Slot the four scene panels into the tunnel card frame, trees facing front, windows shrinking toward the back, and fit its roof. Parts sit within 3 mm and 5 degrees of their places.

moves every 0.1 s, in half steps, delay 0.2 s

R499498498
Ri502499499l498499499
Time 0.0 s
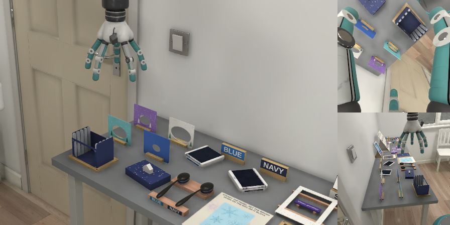C524 R462612578500600500437500578158t500410647i585472647m553573647r447573647l415472647e387493537

Ri510497495l490497495
R499498496i519494489l481494489
Ri518494489l482494489
Ri516495489l484495489
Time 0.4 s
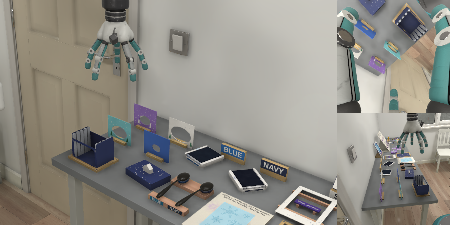C524 R462612578500600500437500578158t500410647i595469642m553573647r447573647l405469642e387493537

Ri511496491l489496491
Ri507498494l493498494
hold
hold
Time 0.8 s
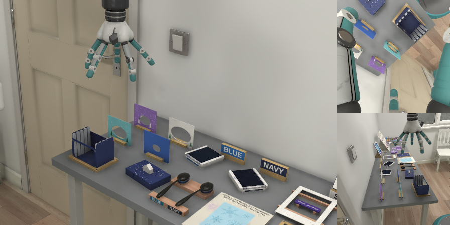C524 R462612578500600500437500578158t500410647i610464631m553573647r447573647l390464631e387493537

R508500499500504500500t500504500m498497500r502497500
R520502501500510500500t500507500m496494500r504494500
R532506500500530500500t500510500m494492500r506492500
R539514501500558500500t500510500m494492500r506492500
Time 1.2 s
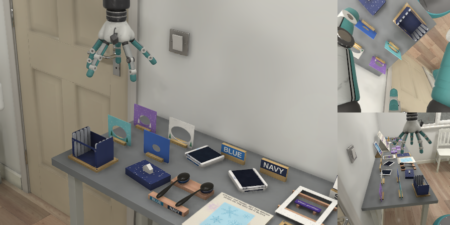C524 R464612578500600500439500579158t500413647i612464629m551571647r449571647l388464629e388494537

R540518503500576500500t500508500m494492500r506492500
R536520503502584499500t500506500m494492500r506492500
R532522500502588499500t500505500m494491500r506491500
R530524499500588500500t500506500m494491500r506491500
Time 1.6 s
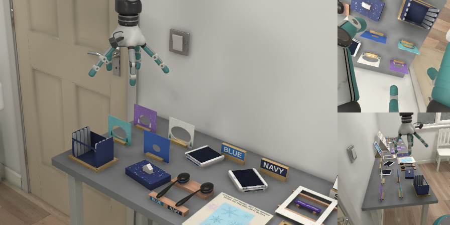C524 R473616579500600500489500599131t500426647i612464629m543559647r457559647l388464629e397498540

R529526501500588500500t500507500m494491500r506491500
R527526502499588498500t500507500m493491500r507491500
R524528501499588498500t500508500m493491500r507491500
R522530502500590500500t500508500m493491500r507491500
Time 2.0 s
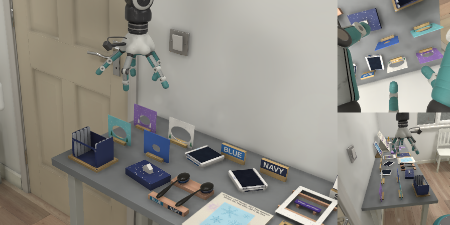C524 R479621579499600500547500589111t500433647i612464629m536550647r464550647l388464629e402501542

R522530502502590499500t500508500m493491500r507491500
R522530500502588499500t500508500m493491500r507491500
R519532499500588500500t500509500m493490500r507490500
R517534500500588500500t500510500m493490500r507490500
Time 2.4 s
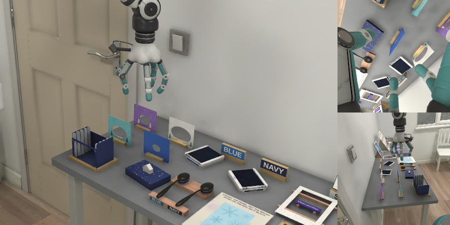C524 R484628580500600500592500539086t500443647i612464629m528539647r472539647l388464629e408506545

R517534500499588498500t500510500m493490500r507490500
R515534500500588500500t500510499m493491499r507491499
R515534500500588500500t500511499m493491499r507491499
R515534500499590498500t500511500m493491500r507491500
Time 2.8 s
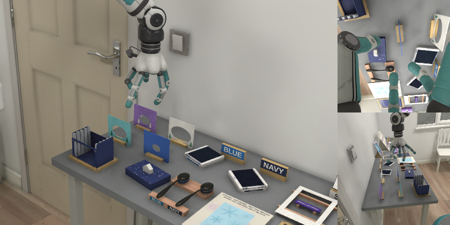C524 R488636580500600500596500473059t500455647i612464629m520527647r480527647l388464629e414511547

R511536500501590497500t500511500m493490500r507490500
R511536500502588499500t500511500m496494500r504494500
R511536500500588500500t500511500m497495499r503495499
R509536501500588500500t500511500m498497500r502497500
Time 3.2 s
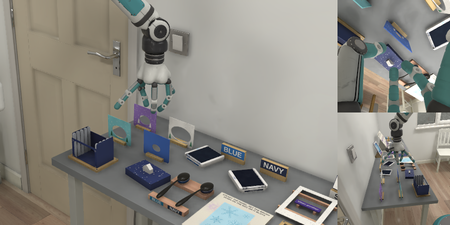C524 R492645581500600500551500414030t500470647i612464629m511516647r489516647l388464629e420517549

R509536501500588500500t500511500
R508538499500588500500t500506497i499500501m495493497r505494497l501500501
R506536500499586498500t500501500i501500500m499499500r501499500l499500500
R504534499499582498500t500501500
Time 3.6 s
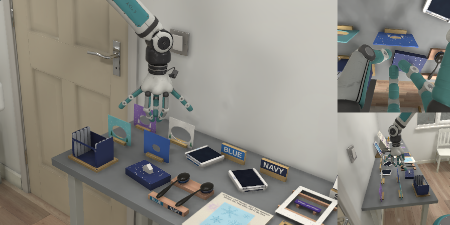C524 R494653581499600500494500400017t500483647i612464629m509513647r491513647l388464629e424522550

R502526499502564499500t500506498i498501502m498497498r502497498l502501502
R502516499502542499500t500500501i499500500m501501500r499501500l501500500
R499508498500524500500t500500501i502499498l498499498
R499502498
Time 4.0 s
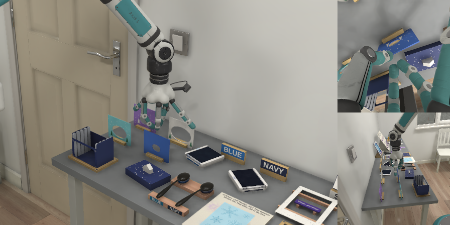C524 R495660582500600500443500418010t500486645i611464631m507510646r493510645l389464631e427527551

hold
Ri501499499l499500499
hold
hold
hold
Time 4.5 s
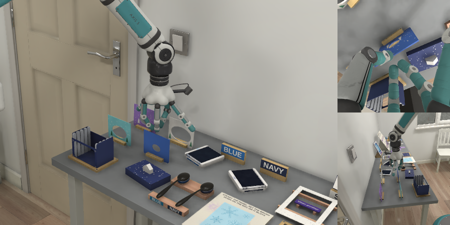C524 R496661581500600500438500422014t500485646i613463629m509512646r491512646l387464629e428528552

R497496497
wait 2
R499498498
hold
R499500498
R499510496
R499520496
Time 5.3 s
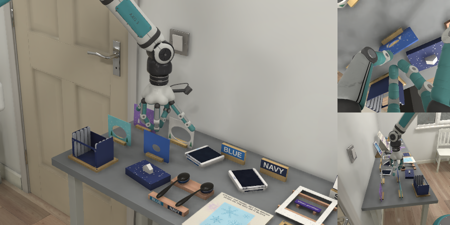C524 R495660581500600500438500422014t500485646i613463629m509512646r491512646l388464630e428527551

R499526498
R499524498t500502500m499499500r501499500
R497520499t500505500m497497500r503497500
R497512499
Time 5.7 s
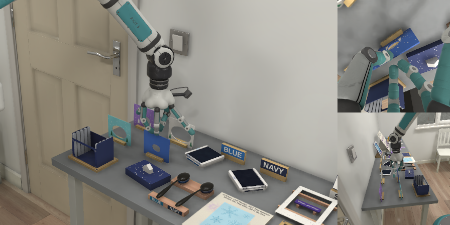C524 R495664581500600500438500422014t500485646i613463629m509512646r491512646l388464630e429530552

Rt500505500m497496500r503496500
Rt500505500m497496500r503496500
Rt500505500m497496500r503496500
Rt500501500m495494502r505494502
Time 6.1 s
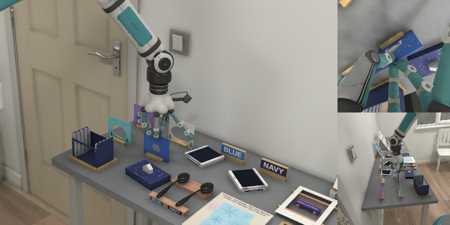C524 R495668581500600500438500422007t500490647i613463629m507509647r493509647l388464630e430532552

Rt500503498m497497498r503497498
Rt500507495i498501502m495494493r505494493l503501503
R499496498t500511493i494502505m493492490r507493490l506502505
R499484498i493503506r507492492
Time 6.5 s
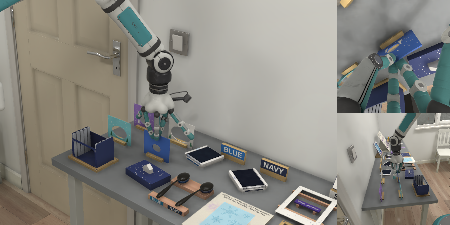C524 R495668581500600500438500422002t500492647i613463629m506507650r494507650l388464630e430531552

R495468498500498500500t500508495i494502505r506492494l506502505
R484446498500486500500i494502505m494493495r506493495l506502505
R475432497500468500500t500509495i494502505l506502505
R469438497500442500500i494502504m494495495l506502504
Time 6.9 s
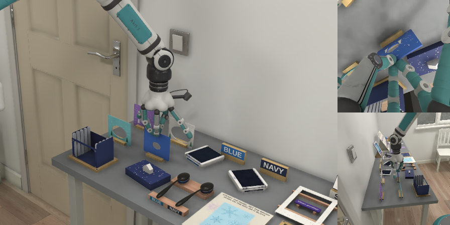C524 R495664581500600500438500421001t500493646i606465635m506507647r494507647l394466635e429529552

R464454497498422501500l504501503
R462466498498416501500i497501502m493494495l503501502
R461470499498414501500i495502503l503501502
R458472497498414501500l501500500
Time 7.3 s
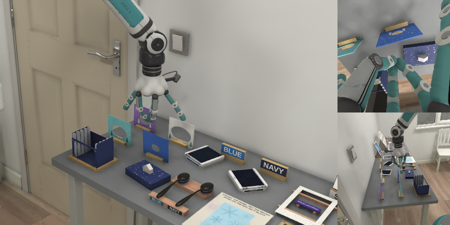C524 R489652581500600500475500403000t500495645i599468640m506506646r494506646l400468640e421519550

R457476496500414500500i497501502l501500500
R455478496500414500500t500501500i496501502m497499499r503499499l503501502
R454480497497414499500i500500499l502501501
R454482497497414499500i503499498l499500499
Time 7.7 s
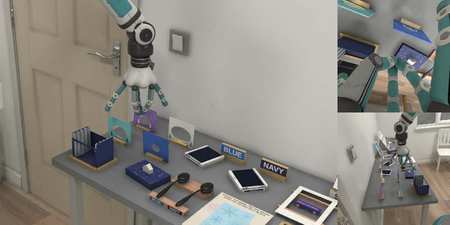C524 R479646580501600499547499412000t500495645i595469643m506506646r494506646l403469641e412510548

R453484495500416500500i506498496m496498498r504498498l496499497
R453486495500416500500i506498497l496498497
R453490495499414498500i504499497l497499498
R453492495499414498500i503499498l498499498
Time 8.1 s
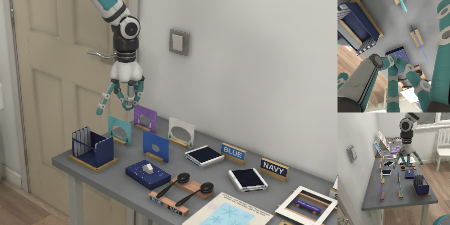C524 R468642580503600499591497458000t500495646i597468641m507506647r493506647l402469641e405504547

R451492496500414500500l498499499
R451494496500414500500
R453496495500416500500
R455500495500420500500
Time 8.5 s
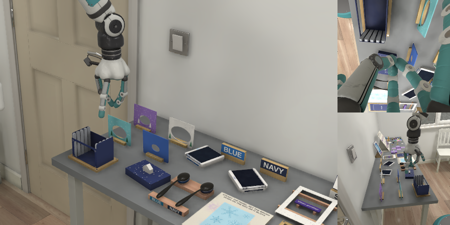C524 R459641580504600501599496514000t500495646i601467639m507506647r493506647l400467639e400501545

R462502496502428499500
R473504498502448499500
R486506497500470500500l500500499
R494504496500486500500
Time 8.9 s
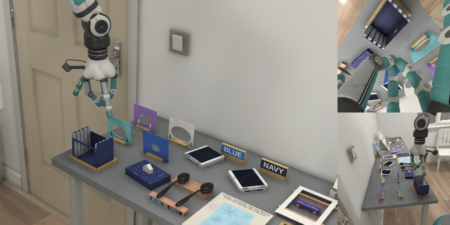C524 R449641579504600504570495571000t500495646i601467639m507506647r493506647l399467639e394497543

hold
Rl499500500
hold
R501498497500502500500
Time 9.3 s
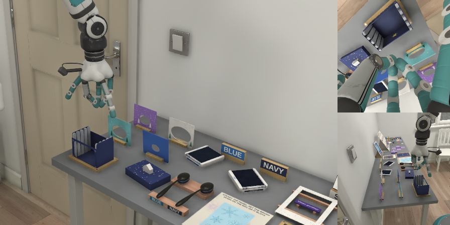C524 R448642579503600504562495578000t500495646i601467639m507506647r493506647l399467638e394498544

R512492497500508500500t500499500i504499497m498500499r502500499l497499498
R525488498501518502500t500493500i509497493m501504499r499504499l492497494
R539492500501544502500t500491501i511496491m502506500r498506500l490497491
R548498500498568501500t500492501m502505500r498505500
R550502501498580501500
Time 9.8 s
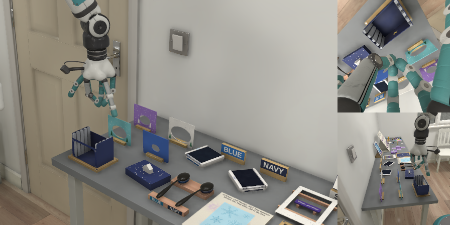C524 R452640579503600504571495570005t500491646i607465634m507508646r493508646l393465634e396499544

R549506500500586500500
R549508498500590500500
R547508498500590500500l500500501
R546510501501588502500
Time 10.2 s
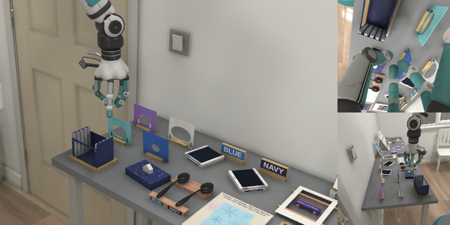C524 R463642580504600501599496516014t500485647i613463629m509512647r491512647l388464629e403503546

R548514500501588502500l500500501
R547516498500590500500
R545516499500590500500
R543518500502588499500l499499498
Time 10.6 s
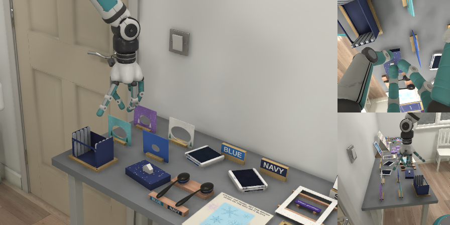C524 R474645580502600499587498450015t500485647i613463629m509512647r491512647l388464630e411509548

R543522500502588499500l498499498
R540524499503590501500l497499497
R539528500502590499500
R536530498502588499500l498500498
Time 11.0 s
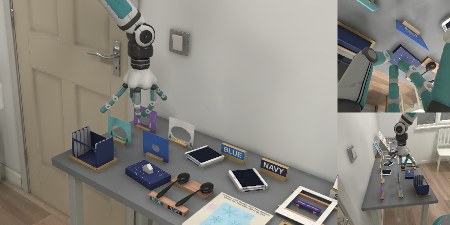C524 R482649580501600498543498410015t500485647i613463629m509512647r491512647l390464631e417514549

R532532500502586499500
R528532500502584499500
R522532500501574497500
R514524498499554498500l497499497
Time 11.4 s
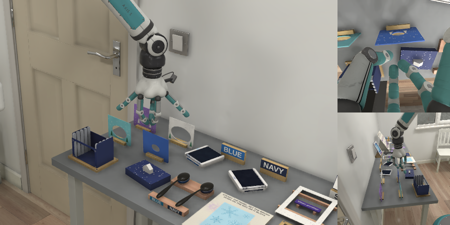C524 R491656580499600500477499403015t500485647i613463629m509512647r491512647l389464631e424522551

R506514498500534500500
R502504499
R499500498
Rl498499498
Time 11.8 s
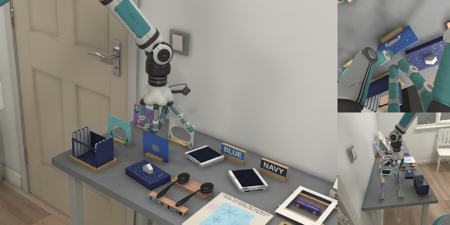C524 R494661581499600500438499422015t500485647i613463629m509512647r491512647l388464631e428527551

hold
R499500498
R499510498l500500499
R497518497499502498500
R497522497
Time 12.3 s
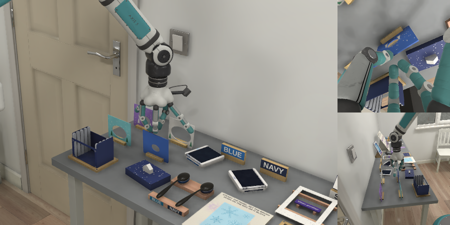C524 R494663580500600500438500422015t500485647i613463629m509512647r491512647l387463629e428528552

R497524499502500499500t500503500m499498500r501498500l498499498
R499520498t500506500m497496500r503496500
R499510498500500500500r503496500
Rt500506500m496496500r503496500
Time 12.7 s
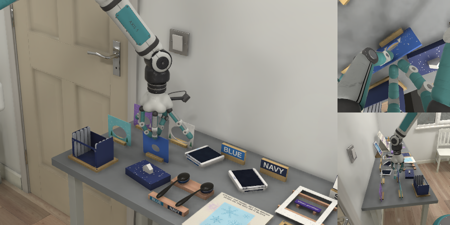C524 R494668580500600500437500422011t500487647i613463629m508511647r492511647l390464632e430531552

Rt500506500m496495500r504495500
Rm495494502r505494502
R499500498t500503498m496495500r505495500
Rt500507495i498501502m495494493r505494493l500501500
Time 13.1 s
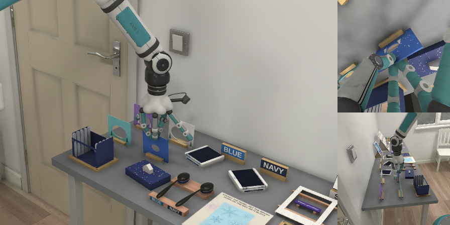C524 R494668580500600500437500422003t500492648i613463629m507508649r493508649l389464631e430531552

Rt500510493i494502505m493491489r507491489l504501503
Rt500511493l506502505
Ri494502505l506502505
R497490499t500507496i494502505l503501503
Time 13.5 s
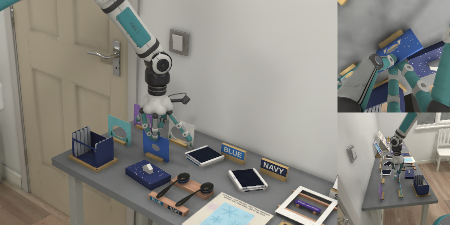C524 R494668580500600500437500422001t500495646i609464632m506508649r494508649l394466635e430531552

R497476499t500507496i494502505l502501501
R491456499500492500500i494502504l502500501
R480436497500478500500i494502504l503501502
R471434499500454500500i495502504l505502503
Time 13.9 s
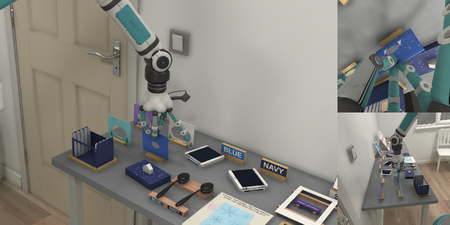C524 R494664580500600500439500421002t500495645i601467639m506509648r494509648l400468640e428528552

R467446498498430501500i494502504r506491494
R465460499498418501500i497501502m494491494
R462468498498414501500t500508495i501500499l503501502
R462470496498414501500i501500499l504501502
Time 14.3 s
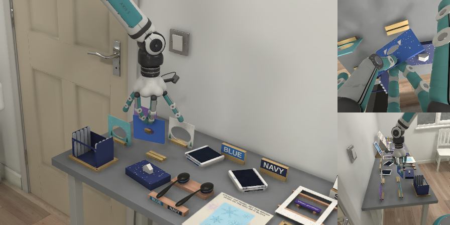C524 R488653580500600499474499403002t500495645i596469643m506509648r494509648l404469642e422520550

R460472497498414501500
R458476497498414501500i497501501l501500500
R456480498500414500500i497501502l501500500
R454482497500416500500i496501502l502500501
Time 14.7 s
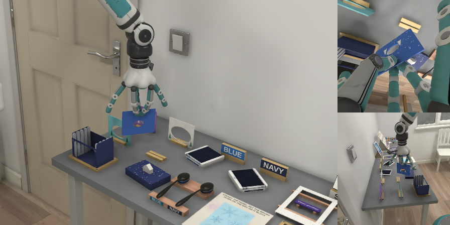C524 R478646580501600498547498412001t500496645i595469642m506509648r494509648l408470644e413511549

R453482495499416498500
R454484497499414498500
R454488497498414501500
R454490497498414501500t500508495i498501500
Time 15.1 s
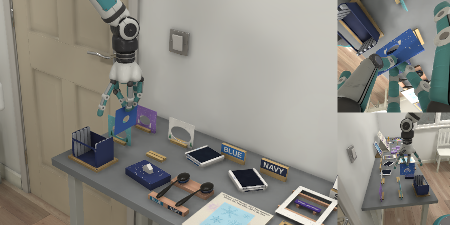C524 R468642580504600499591497458001t500496645i591470644m506509648r494509648l410470645e406504547

R454492497500414500500
R451494496502414499500
R451494496502414499500
R454496497500418500500
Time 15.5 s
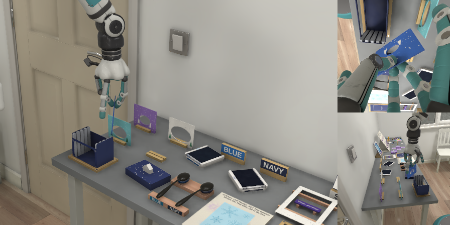C524 R459641580504600501599496514001t500496645i589471645m506509648r494509648l410470645e401501546

R458502497500424500500
R468506496500438500500
R479506496502458499500
R490504497502478499500
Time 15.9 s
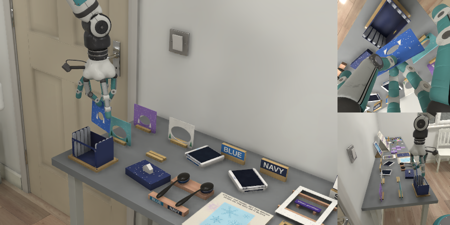C524 R449641580503600503574496568001t500496645i589471645m506509648r494509648l410470645e395498544

R497500497
Rt500509494i500500501m495491495r505492495
hold
hold
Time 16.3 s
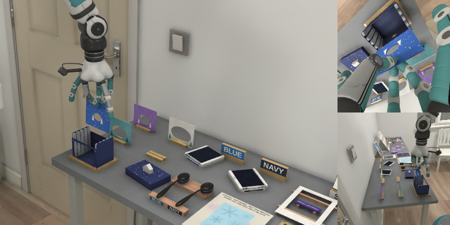C524 R447642580503600504563495578001t500496645i589471645m506509648r494509648l410470645e395498544

R499504498502500499500
R500514500503500497500
R500520500503500497500
R500520500
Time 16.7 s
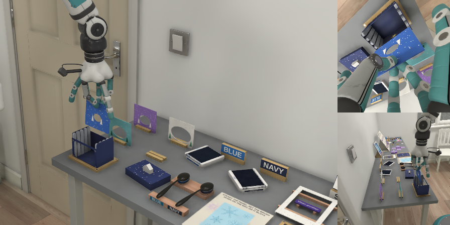C524 R448644580504600505563493577002t500496645i589471645m506509648r494509648l410470645e395498544

R499518498
R499516498
R499518496
R497522497
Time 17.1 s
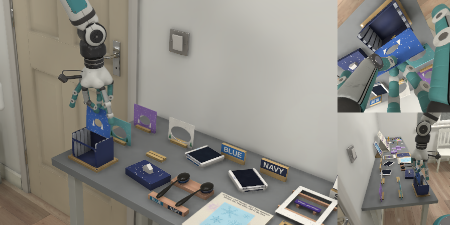C524 R448648580504600506563493577002t500496645i589471645m506509648r494509648l410470645e398500546

R497530497
R499540496
R499548496
R499552496m494492495
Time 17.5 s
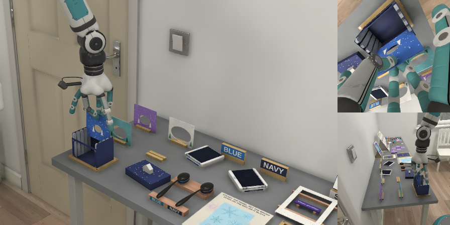C524 R447655580504600506563493577002t500496645i589471645m506509648r494509648l410470645e403504549

R499546496t500504498m497496498r503496498
R499538498t500499500m501500500r500500499
R499528498r500500499
R499516498m501500500r500500499
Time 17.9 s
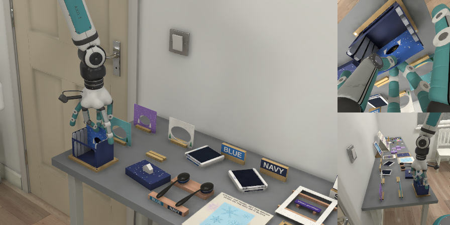C524 R447665580504600506563493577003t500496645i589471646m506510649r494510648l410470645e408509553

R499506496t500499500m500501500r500501500
Rm501501499r499501500
Rt500494500i503499499m503504499r497503500l497499499
R499500498t500492500i513496492m503504498r498502499l487496492
